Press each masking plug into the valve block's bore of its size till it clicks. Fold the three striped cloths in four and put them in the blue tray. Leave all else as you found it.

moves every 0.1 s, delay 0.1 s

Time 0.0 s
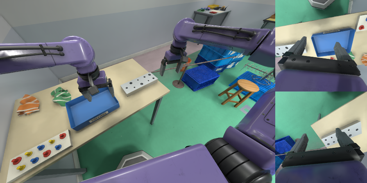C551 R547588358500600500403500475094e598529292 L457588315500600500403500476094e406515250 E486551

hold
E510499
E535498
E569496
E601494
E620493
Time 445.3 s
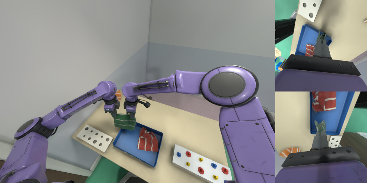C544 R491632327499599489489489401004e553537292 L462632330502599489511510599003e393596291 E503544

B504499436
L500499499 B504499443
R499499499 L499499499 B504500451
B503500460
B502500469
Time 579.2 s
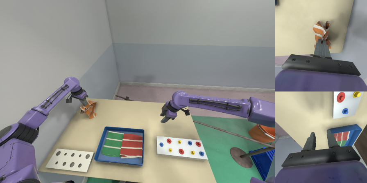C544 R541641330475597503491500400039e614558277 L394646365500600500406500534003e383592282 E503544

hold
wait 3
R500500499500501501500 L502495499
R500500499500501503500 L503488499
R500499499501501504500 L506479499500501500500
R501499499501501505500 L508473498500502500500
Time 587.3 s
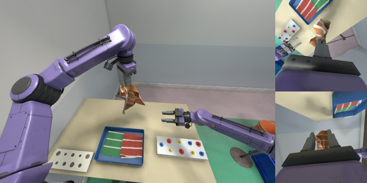C544 R539636331412539527475511404042e630581252 L487578345500600499442501582003e419551304 E503544

R479491515518499507500
R479491515518498508500
R480491515518498508500
R480490515517498508500
R480490514517499507503
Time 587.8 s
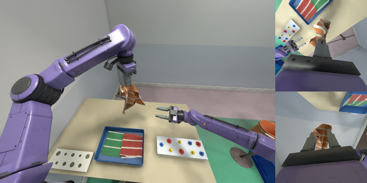C544 R530632338408520533475534409042e627588258 L487578345500600499442501582003e419551304 E503544

R482492512516499507500
R485493510514499506500
R488495508510499505500
R491496506507500503500
R495498503504500502500
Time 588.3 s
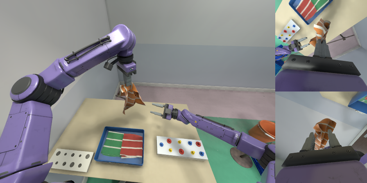C544 R522628344406503534473551419045e622597263 L487578345500600499442501582003e419551304 E503544

R498498501
hold
hold
R500500499499500500500 L500500500500499500500
R500500498498501500500 L501500500500497500500
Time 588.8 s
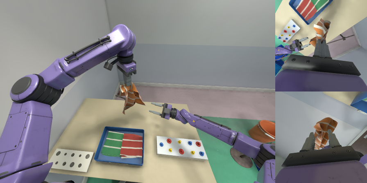C544 R521628345406500534472554421045e621599264 L487578345500600499442501582003e419551304 E503544

R500501496497501500500 L501500501500494500500
R500501495495501500500 L502499501500491500500
R500501494494501500500 L503499502500489500500
R501501494493501500500 L504499502500488500500e504498500
R500501492492501500500 L504500502500487500500
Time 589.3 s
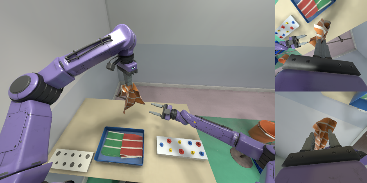C544 R521628343406502535470548418045e622598263 L487578346500600499433501574003e420549303 E503544

R501501493492502500500 L503500502500486500500
R500501492492502500500 L503500503500486500500
R501501493493502500500 L503500502501486500500
R500501492492501500500 L504500502501486500500
R500501493492501500500 L504499502500486500500
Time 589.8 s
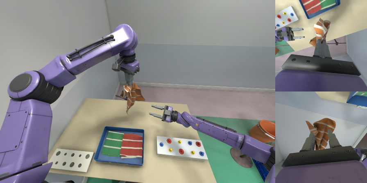C544 R521628340407507537468538413045e624596261 L489578347500600500418500558003e422548303 E503544

R500501492492501500500 L504500503500486500500e505497500
R500501493493502501500 L504500503500486499500e504498500
R500501492492502501500 L503500503500486499500e504498500
R500502493492502500500 L503499502500485500500
R500501492492501500500 L503499502500485500500
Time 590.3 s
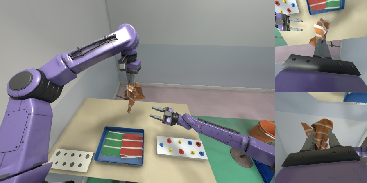C544 R521629336408511538465526410045e626593258 L491578348501600499408501538003e423546302 E503544

R500501493492501500500 L504500502500486500500
R500501492492501500500 L503500502500486500500
R500501493493502500500 L504500502500486500500
R500501492493502500500 L503500503500486500500e505497500
R500501492492501500500 L503500503500486500500
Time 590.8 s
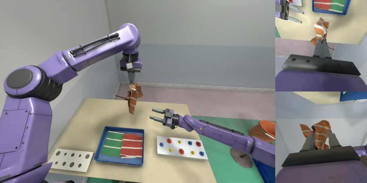C544 R521629333409515539463515408045e627590257 L492578349500600499401500516003e426543302 E503544

R500501492492501500500 L503500502500486500500
R500501493492501500500 L504500502500486500500
R500501493493501500500 L503499502500487500500
R500501494494501500500 L503499502500489500500
R500501495496501500500 L502500501500491500500
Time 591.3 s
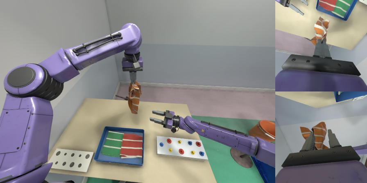C544 R521630329410520539461504408045e628588256 L494578350500600499400500495003e428541301 E503544

R500501497497501500500 L502500501500494500500
Le501502501
L500499500500498500500
hold
hold
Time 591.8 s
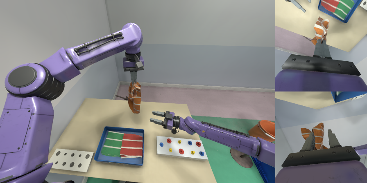C544 R521630328410521539460501408045e628587255 L495578351500600499401500488003e429541301 E503544

hold
L500500500
hold
hold
hold
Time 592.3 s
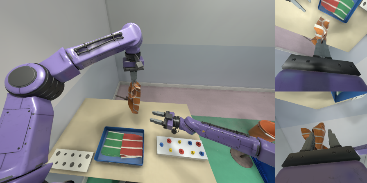C544 R521630328410521539460501408045e629587255 L494578351500600499401500487003e429541301 E503544

hold
hold
hold
hold
hold
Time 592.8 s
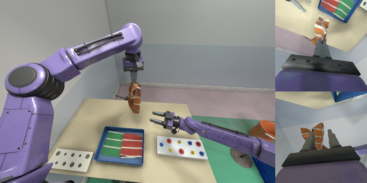C544 R521630328410521539460501408045e629587255 L495578351500600499401500488003e429541301 E503544

hold
hold
hold
hold
hold
hold
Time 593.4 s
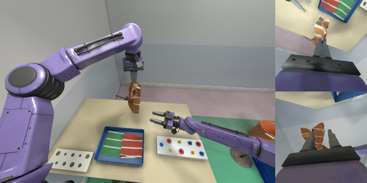C544 R521630328410521539460501408045e629587255 L495578351500600499401500488003e429541301 E503544

hold
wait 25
R497500501501499501497
R494501504503497502500
R489503507506495503500
R485504509509493504494
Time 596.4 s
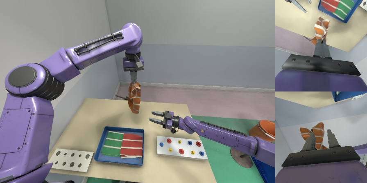C544 R520630329409519537462502407042e628588256 L495578351500600499401500488003e429541301 E503544

R480504510511492506500
R476503510513490507496
R473502509514489507500
R472500508514489506500
R472500506509493504500
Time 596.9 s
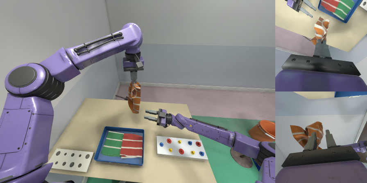C544 R510632334403504525476517404032e621597265 L494578351500600499401500488003e429541301 E503544

R472500506
R474500505
R478500504
R483500503
R488500503
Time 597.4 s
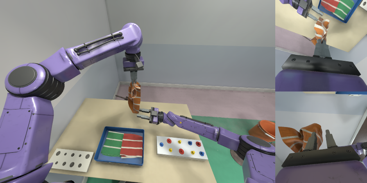C544 R499632336402500521480522405032e613603274 L495578351500600499401500488003e429541301 E503544

R493500502
hold
hold
hold
R500498498500500500484
R500496498500500500468
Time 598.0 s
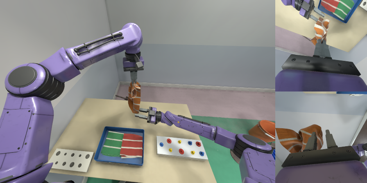C544 R496632337402500521479522405032e611604275 L495578351500600499401500488003e429541301 E503544

hold
hold
hold
hold
hold
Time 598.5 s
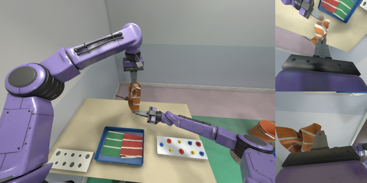C544 R496631336402500521480522405002e612603275 L495578351500600499401500487003e429541301 E503544

hold
hold
R503499500499500498500 L498501500502502500500
R506497501497500496500 L495503500504504500500
R510495501495499492500 L492505501506507499500
R513492502493499490500 L489507501507510499500
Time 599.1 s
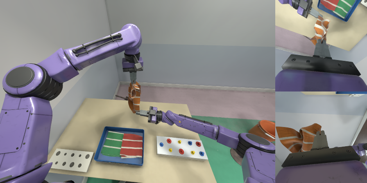C544 R497631337402504521480520404002e612601275 L493579351500600502400501491003e427541301 E503544

R516490502492499487500 L487510501509512499500
R519489503490499485500 L485512501510514499500e470515499
R520488503489498483500 L486512501511515499500e470518499
R520487504489498483500 L487513501512515499500e470519498
R518487503489498483500 L489513500512515499500e473519497
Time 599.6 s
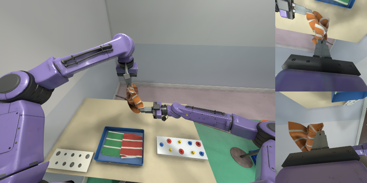C544 R505626338405527517485510402002e616582277 L488584352504598517401502512003e416546301 E503544

R517486502489499483500 L491513500512515499500
R516486502491498482500 L493514499511515498500
R515484502495497481500 L495515498510514496500
R514483503497496480500 L496516497510513495500
R513482503499495479500 L496516497510512494500
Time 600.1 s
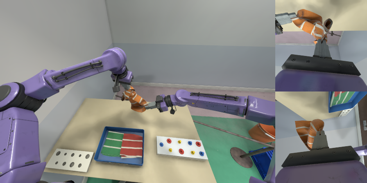C544 R513619339416554510489501401002e613557279 L484590351513594532406502534003e403555299 E503544

R513481502499495479500 L497517497510512494500
R513481502499495480500 L497517497510512494500e477527489
R513480502499495480500 L498517496510512495500
R512480502499495480500 L498517496510512495500
R511480502499495480500 L499517496509512494500
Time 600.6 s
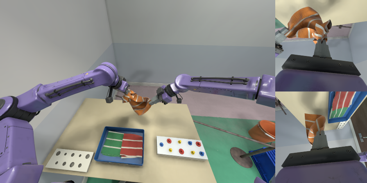C544 R519611340436577504496502400002e603537277 L483598350528586543414503552003e393566294 E503544

R510481502499495480500 L500516495509512494500
R508481502499495480500 L500515495510512494500
R507482502499495480500 L501514495510512494500
R506483502500495480500 L502513496508511494500
R505484502502495480500 L502513495506511493500
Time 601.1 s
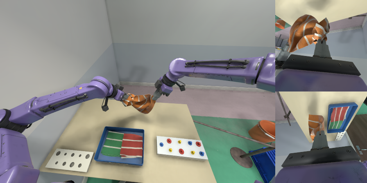C544 R524602341463593499504500400002e589525275 L483605348545575548426501567003e384575286 E503544

R505484503503495481500 L503512495506510493500
R505484503503495481500 L503512495505510493500
R504484503503495481500 L503511495505510493500
R504485503503494481500 L503511495505510493500
R504486503503494481500 L504511495505510493500
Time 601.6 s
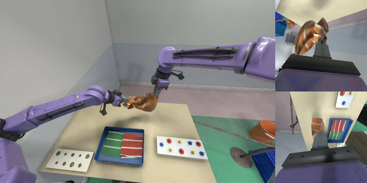C544 R526595343493600501512502401002e574518273 L484611346560566546437502578003e379580280 E503544

R504485503502494481500 L504510495505510493500
R504485503503495481500 L505509495505510493500
R503486503503495481500 L505509495505510493500
R502488502503495483500e476499498 L505508495504509494500e498510494
R501489502502496485500 L504506495504508495500
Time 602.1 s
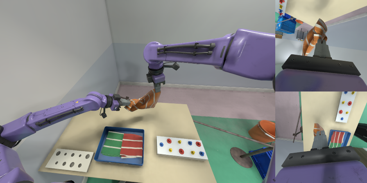C544 R528588344523597506521501402002e560515272 L486615344573555540451502587003e376583275 E503544

R501492502502497488500 L504504496503506496500
R502494502501498491500 L503503498502505497500
R502497501501498495500 L502502499
hold
hold
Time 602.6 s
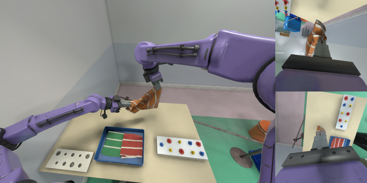C544 R528585345537593510525500403002e553515271 L488617342579550536458501591003e376586274 E503544

R500500499
L500500499501500500500
hold
hold
L500500500
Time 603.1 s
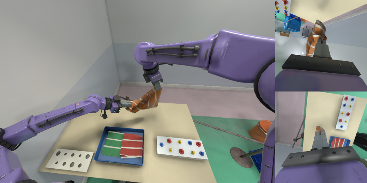C544 R528585345537592510526500403002e553515271 L488617342579550537458500591003e376586274 E503544

hold
L501500500500500500537
hold
hold
hold
